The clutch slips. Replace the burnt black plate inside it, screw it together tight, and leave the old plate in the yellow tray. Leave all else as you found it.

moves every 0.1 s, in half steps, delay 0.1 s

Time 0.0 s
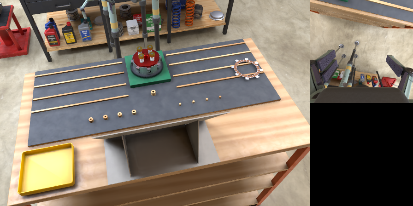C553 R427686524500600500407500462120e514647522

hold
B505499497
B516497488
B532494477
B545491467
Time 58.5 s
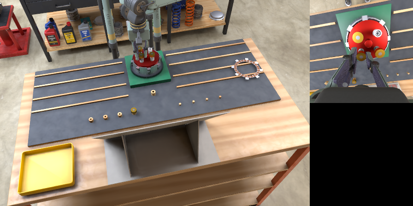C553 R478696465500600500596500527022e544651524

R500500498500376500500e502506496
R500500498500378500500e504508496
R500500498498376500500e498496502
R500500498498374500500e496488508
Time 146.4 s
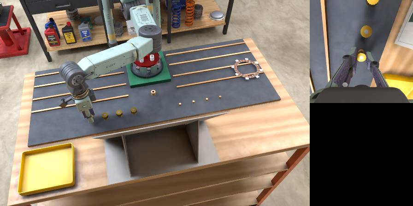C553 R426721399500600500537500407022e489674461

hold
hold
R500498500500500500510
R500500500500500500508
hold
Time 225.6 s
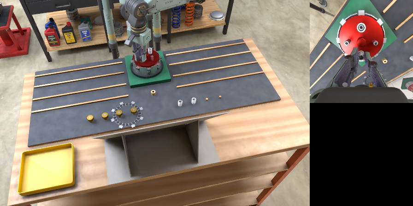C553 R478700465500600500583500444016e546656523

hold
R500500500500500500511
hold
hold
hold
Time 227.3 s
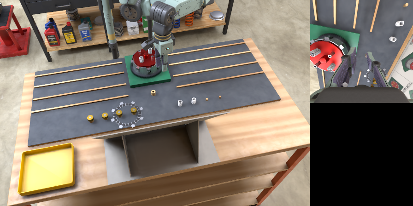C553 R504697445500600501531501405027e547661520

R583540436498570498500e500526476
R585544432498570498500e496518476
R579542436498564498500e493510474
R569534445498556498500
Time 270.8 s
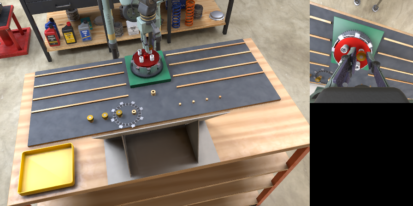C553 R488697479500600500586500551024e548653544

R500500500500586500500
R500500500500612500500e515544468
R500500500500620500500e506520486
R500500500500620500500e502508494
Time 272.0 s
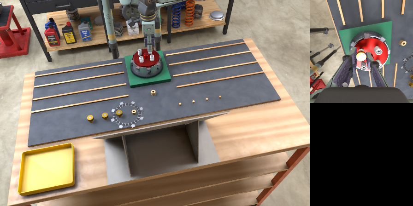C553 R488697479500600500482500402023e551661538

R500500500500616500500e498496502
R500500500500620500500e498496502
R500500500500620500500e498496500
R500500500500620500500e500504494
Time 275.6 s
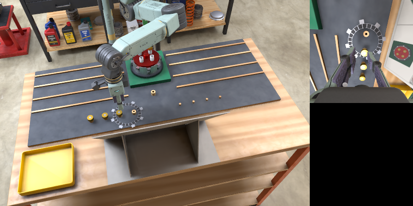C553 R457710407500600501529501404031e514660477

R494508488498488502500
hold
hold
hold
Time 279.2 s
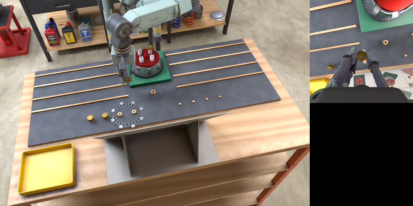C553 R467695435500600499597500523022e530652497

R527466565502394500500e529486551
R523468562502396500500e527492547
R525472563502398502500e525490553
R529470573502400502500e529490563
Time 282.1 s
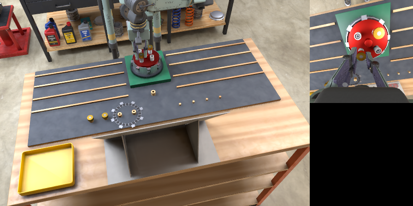C553 R478696465500600500600500492022e546661518

R500502502500626500500e500506496
R500502502502624500500e500500500
R500502502500622500500e500496504
R500502502500624500500e500498502
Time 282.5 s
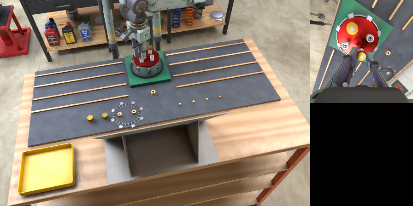C553 R478696465500600499547500412022e547661518

R500502500500626500500e500500500
R500502502500624500500e500506496
R500502500500624498500e500502498
R500502500500624498500e498494502
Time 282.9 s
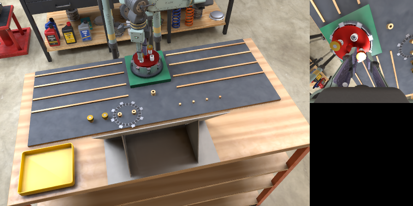C553 R478696465500600500459500409022e547661518

R500502500500622500500e500498502
R500502500500622500500e500502498
R500502500500624500500e500500500
R500502500500624500500e500498502
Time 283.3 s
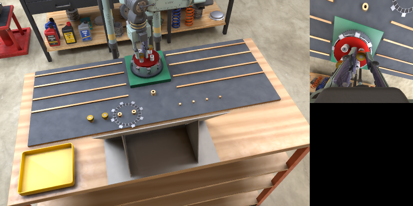C553 R478696465500600500404500473022e547661518

R500502500500626500500e500498502
R500502500500616500510e502512492
R500502500500578500507
R500502500500532500500
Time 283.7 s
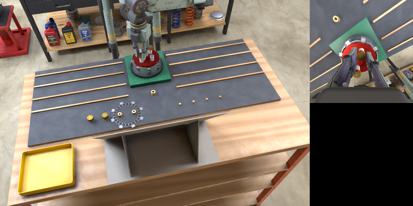C553 R478696465500600500413500549027e547663517

R500500500500464500500
R500498500500408500500e491446536
R500498500500380500500
R502500500500376500500e487448536
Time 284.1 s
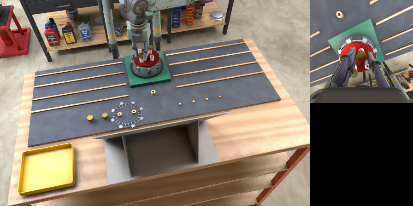C553 R478696465500600500400500501030e545655522

R500500500500374500500e494476518
R500500500500376500500e498494504
R500500500500376500500e500500500
R500500500500376500500e500500500
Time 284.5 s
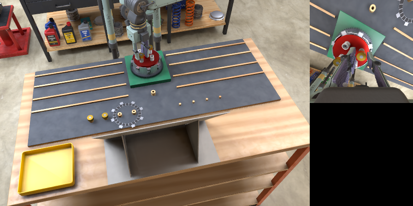C553 R478696465500600500436500423030e544651524

R500500500500374500500e500500500
R500500500500378500500e500502500
R500500500500374500500e500502500
R500500500500374500500e500502498
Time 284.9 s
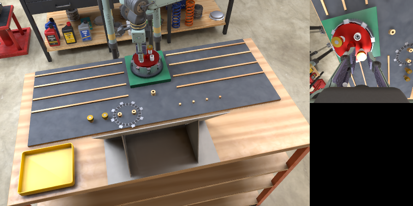C553 R478696465500600500510500401030e544651524

R500500500500376500500e500496502
R500500500500378500500e500496502
R500500500500376500500e500500500
R500500500500376500500e500504498
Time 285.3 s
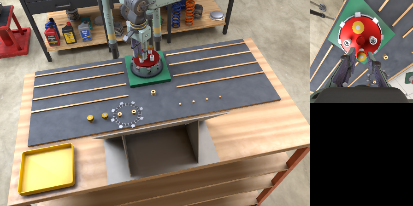C553 R478696465500600500584500445030e544651525

R500500500500376500500e500504498
R500500500500378500500e500502498
R500500500500376500500e498496500
R500500500500376500500e498496502
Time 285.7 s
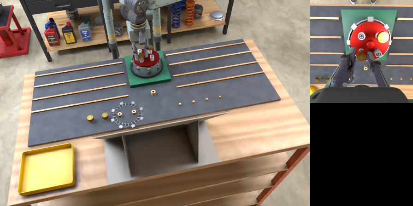C553 R478696465500600500591500541030e544651525

R500500500500376500500e500500500
R500500500500376500500e500504496
R500500500500378500500e498494502
R500500500500382500482e498494504
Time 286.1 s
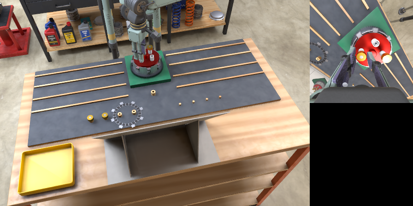C553 R478696465500600500525500597030e544651525

R500500500500418500500
R500500500500470500500
R500500500500538500500e508528482
R500500500500592500500
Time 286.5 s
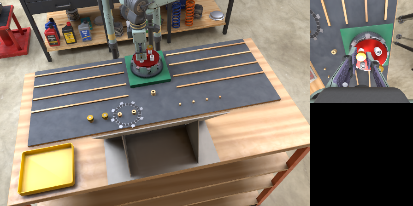C553 R478696465500600500500500600023e544652524

R500500500500620500500
R500500500500626500500e509546468
R500500500500626500500e502516488
R500500500500622500500e498494502
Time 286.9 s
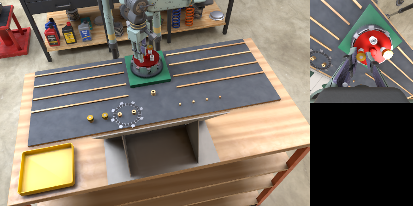C553 R478697465500600500577500564022e547661518

R500500500500624500500e500504498
R500500500500626500500e500506496
R500500500500626500500e498498500
R500500500500624500500e498494502
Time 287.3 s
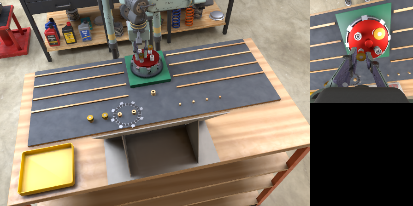C553 R478697465500600500598500480022e547661519

R500500500500624500500e498496500
R500500500500624498500e500504494
R500500500500626498500e500502496
R500500500500624500500e498496502
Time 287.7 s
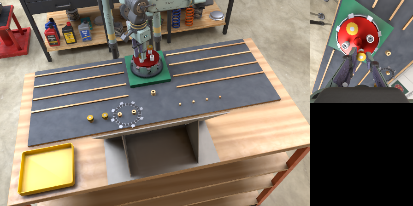C553 R478697465500600500546500411022e547662518

R500500500500624500500e500498502
R500500500500624500500e500502498
R500500502500624500500e500500500
R500500502500624500500e500498502
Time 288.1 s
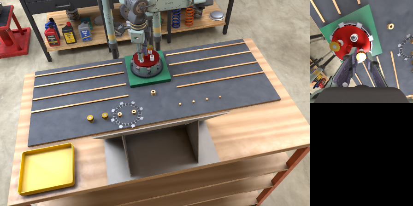C553 R478697465500600500460500408022e547661518

R500500502500624500500e500498502
R500500502500624500500e500496504
R500500502500626500500e502504500
R500500502500624500500e502506498
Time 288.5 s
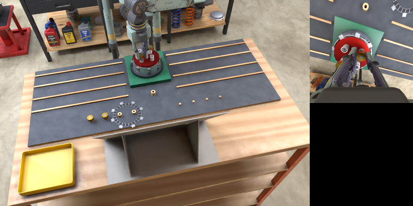C553 R478697465500600500407500463022e546661518

R500500502500624500500e502500502
R500500500500616500510e502514492
R500500500500580500507
R500500500500538502500
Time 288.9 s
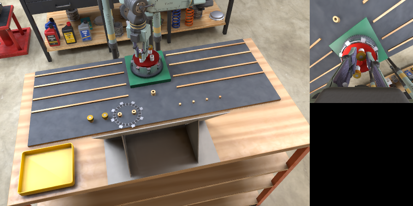C553 R478697465500600500411500545027e547662517

R502500500500514500500
hold
R500500500
hold
hold
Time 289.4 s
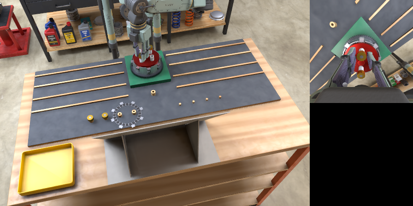C553 R478697465500600500416500554030e547665516

hold
R500500500500450500500
R500500500500400500500e493442540
R500498500500378500500
R500500500500376500500
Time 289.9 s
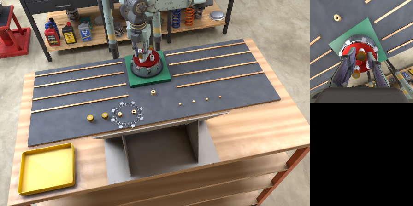C553 R478697465500600500401500512030e545656522

R500500500500374502500e491464526
R500500500498376500500e500494508
R500500500500376500500e502506498
R500500500500378500500e502508496
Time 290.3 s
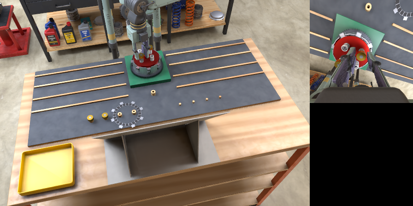C553 R478697465500600500429500430030e544651525

R500498500500376500500e504508496
R500500500500378500500e500498502
R500500500500376500500e498494504
R500500500500376500500e500498502
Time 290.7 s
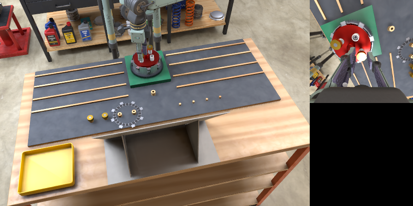C553 R478697465500600500509500400030e544651525

R500500500500374500500e502504498
R500500500500376500500e502506496
R500500500500376500500e500498502
R500500500500376500500e498494504
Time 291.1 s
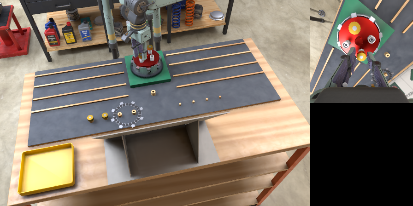C553 R478697465500600500577500437030e544652524

R500500500500378500500e500498502
R500500500500374500500e500502498
R500500500500376500500e500504496
R500500500500378500500e502506496
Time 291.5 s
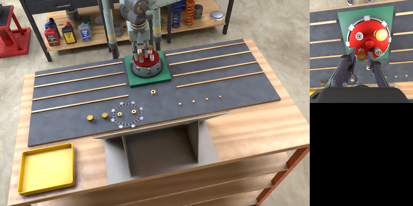C553 R478697465500600500595500532030e544651525

R500500500500378500500e500500500
R500500500500376500500e498496502
R500500500500378500500e496492504
R500500500500382500482e500500500
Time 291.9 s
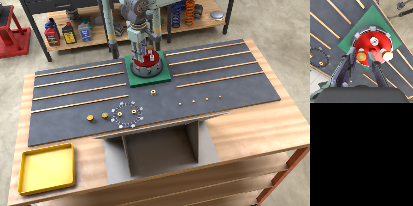C553 R478697465500600500546500589030e544651525

R500500500500418500500e500502498
R500500500500468500500
R500500500500536500500
R500500500500592500500
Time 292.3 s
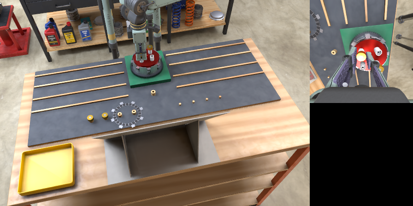C553 R478697465500600500492500600023e545653524

R500500500500620500500
R500500500500626500500e507542470
R500500500500626500500e502512492
R500500500500622500500e500500500
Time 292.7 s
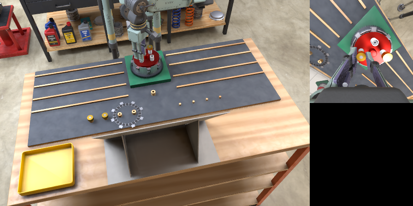C553 R478697465500600500570500572022e547661518

R500500500500622500500e500500500
R500500500500626500500e500504496
R500500500500624500500e500502498
R500500500500626500500e498496502
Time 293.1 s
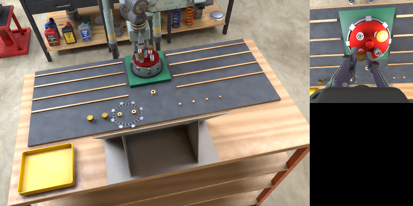C553 R478697465500600500600500491022e547662518

R500500500500622500500e498490506
R500500500500624500500e500500500
R500500500500626500500e500504496
R500500500500624500500e500502498
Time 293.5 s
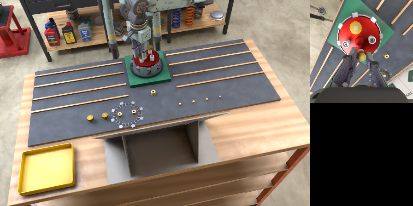C553 R478697465500600500556500417022e547661518

R500500500500624500500e500498502
R500500500500622500500e500496504
R500500502500624500500e500494504
R500500502500626500500e502502500
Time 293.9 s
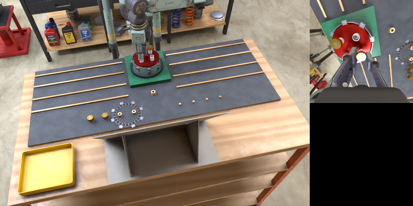C553 R478697465500600500471500404022e546661518

R500500502500624500500e502504498
R500500502500626500500e502506498
R500500502500622500500e500500502
R500500502500624500500e500498504
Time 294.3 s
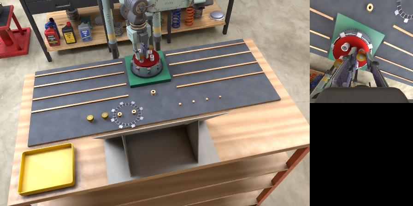C553 R478697465500600500407500464022e547661518

R500500502500622500500e502504500
R500500500500618500510e504524486
R500500500500582500507
R500500500500532500500
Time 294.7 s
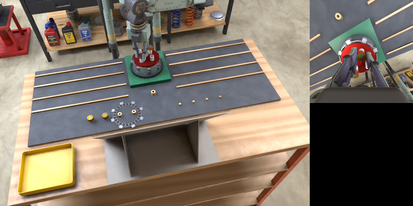C553 R478697465500600500411500545026e547664516

R500500500500464500500
R500500500500408500500e495448536
R502498500500380500500
R500498502500374500500
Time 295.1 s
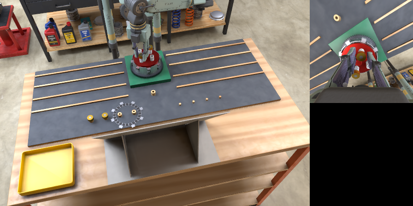C553 R478697465500600500403500523030e546660519

R500500500500378502500e492468524
R500500500500376500500e498492508
R500500500500376500500e502502500
R500500500500376500500e502502500
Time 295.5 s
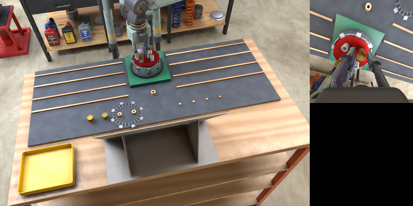C553 R478697465500600500428500430030e544652524

R500500500498374500500e502502500
R500500500500378500500e502502500
R500500500500376500500e498496502
R500500500500374500500e498498502
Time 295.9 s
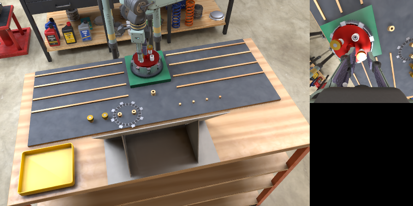C553 R478697465500600500510500400030e544651524

R500500500500376500500e500502500
R500500500500374500500e502504498
R500500500500374500500e502504498
R500500500500376500500e502504498
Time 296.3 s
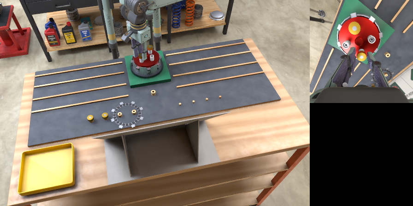C553 R478697465500600500577500436030e544652524

R500500500500378500500e500498502
R500500500500376500500e498496502
R500500500500374500500e500500500
R500500500500378500500e500504496
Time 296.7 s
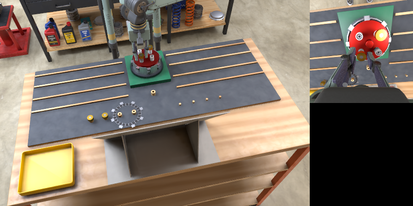C553 R478697465500600500598500521030e544652524

R500500500500378500500e498494502
R500500500500376500500e496492504
R500500500500378500500e498498502
R500500500500384500482e494484510
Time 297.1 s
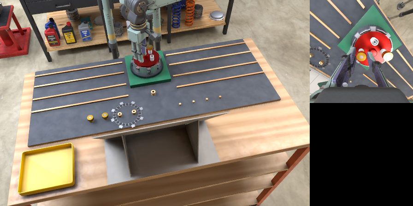C553 R478697465500600500535500594030e544651525

R500500500500420500500e494484510
R500500500500460500500e498496502
hold
R500500500500498500500
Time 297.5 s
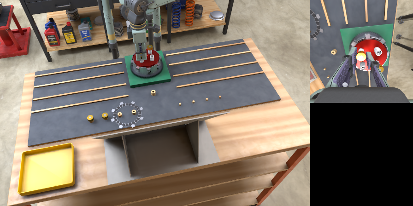C553 R478697465500600500487500599023e544649526

hold
hold
hold
hold
